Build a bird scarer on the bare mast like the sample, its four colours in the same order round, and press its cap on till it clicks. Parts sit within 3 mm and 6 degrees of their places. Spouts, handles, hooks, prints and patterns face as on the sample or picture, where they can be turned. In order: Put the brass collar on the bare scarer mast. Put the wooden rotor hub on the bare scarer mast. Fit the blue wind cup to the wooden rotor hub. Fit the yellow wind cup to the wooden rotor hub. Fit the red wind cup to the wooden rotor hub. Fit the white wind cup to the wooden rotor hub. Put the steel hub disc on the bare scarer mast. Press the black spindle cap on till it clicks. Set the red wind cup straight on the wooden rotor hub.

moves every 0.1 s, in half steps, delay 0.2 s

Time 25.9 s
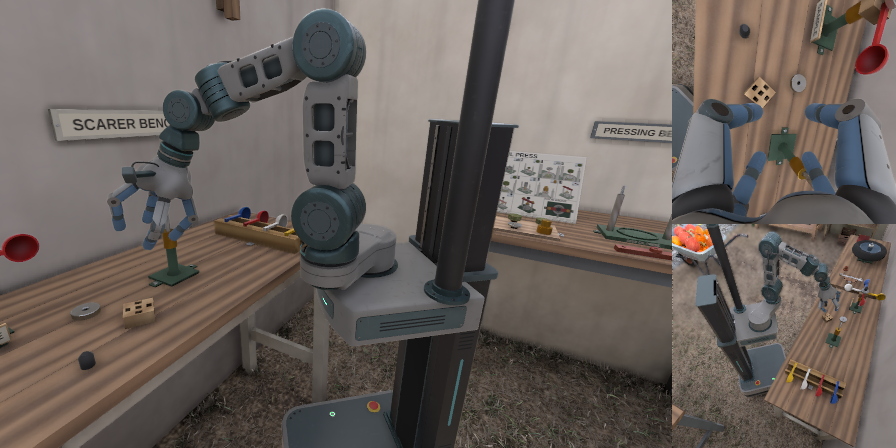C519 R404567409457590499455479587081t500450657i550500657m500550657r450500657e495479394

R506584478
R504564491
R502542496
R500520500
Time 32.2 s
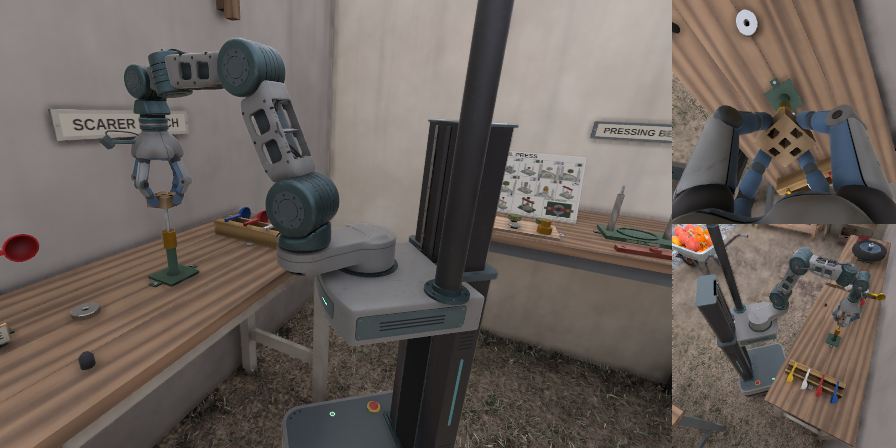C519 R394557450500600500521500598050t500467657i535500657m500536657r466500657e459485419

R500504500
R500500500498500501500
hold
hold
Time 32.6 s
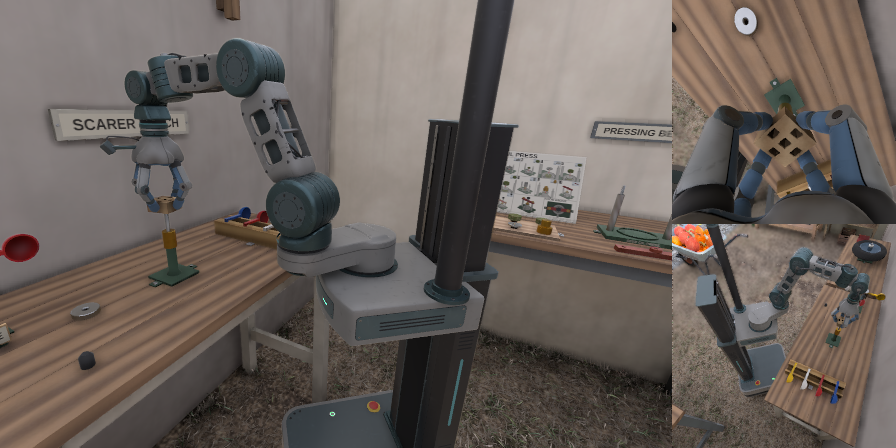C519 R394559450500600500521500598050t500467657i535500657m500536657r466500657e459485419

R500514500
R500530500
R500544500
R500548500
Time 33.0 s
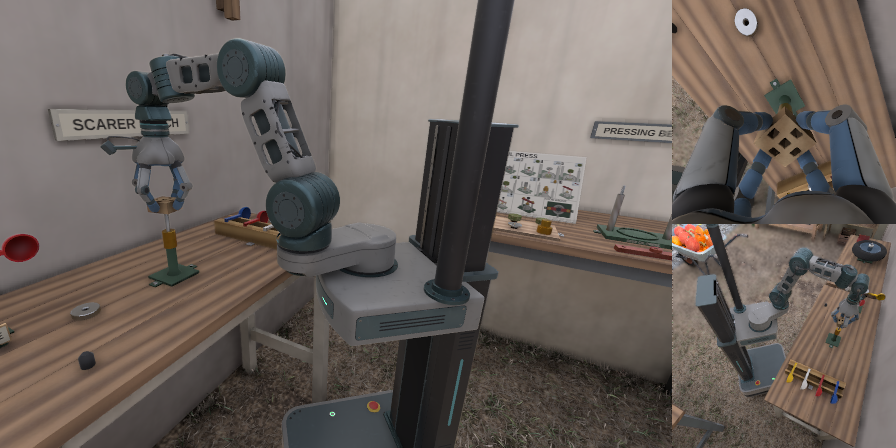C519 R394561450500600499521501598050t500467657i535500657m500536657r466500657e458486420

R500542500
R500532500
R500522500
R500516500t500511496i482501493m501480492r517501493
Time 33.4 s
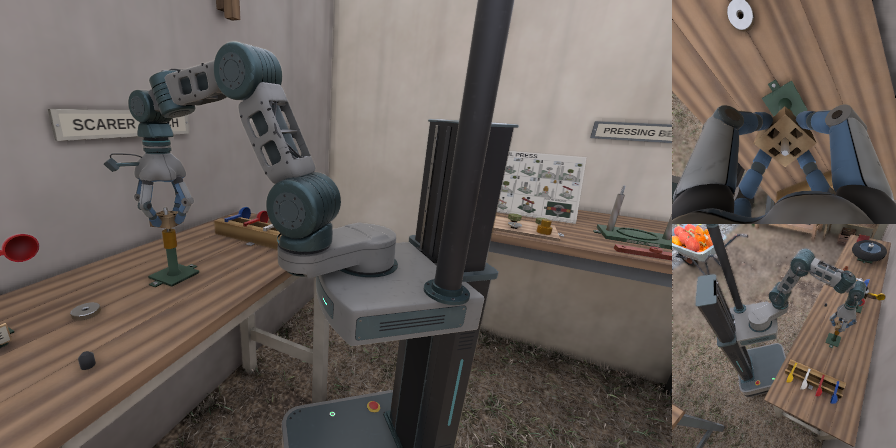C519 R394570450500600499521501598050t500467657i535500657m500536657r466500657e457487420

Ri482501493r517501493
Ri482501493r517501493
Ri482501493m501481493r517501494
hold
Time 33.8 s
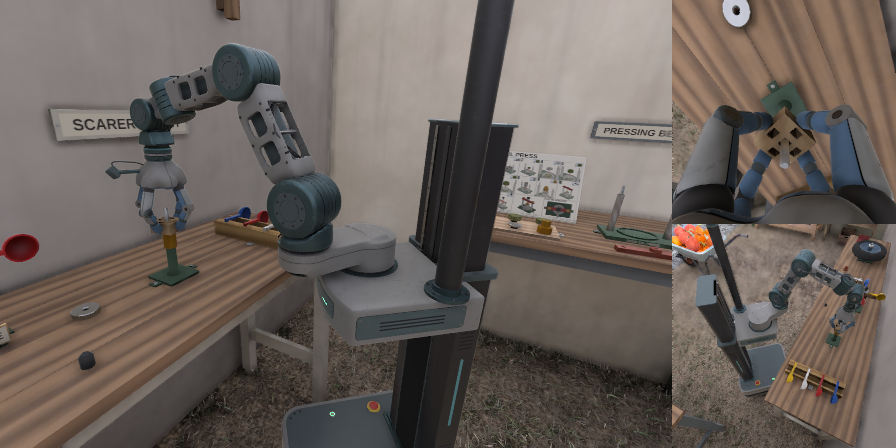C519 R394573450500600499521501598050t500466657i535500657m500536657r466500657e456487420

Rt500508497i486501495m501486495r513501496
Rt500503500i495500499m500495499r504500499
R500500500t500499500i501500500m500501500r499500500
R500498500t500497500i503500500m500503500r497500500
R500494500t500495500i505500500m500505500r495500500
R500478500t500488500i511500500m500511500r489500500
R501460502501500502500t500491500i508500500m500508500r491500500
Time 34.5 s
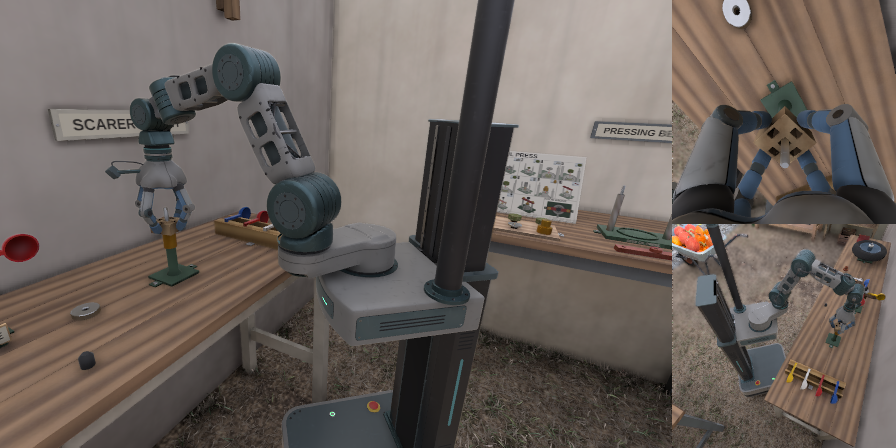C519 R394573450500600499521501598056t500464657i538500657m500538657r463500657e456487420

R502438508505498504500m500504500
R506424518510494508500e527490482
R511424535515488514500
R515432549518486519500
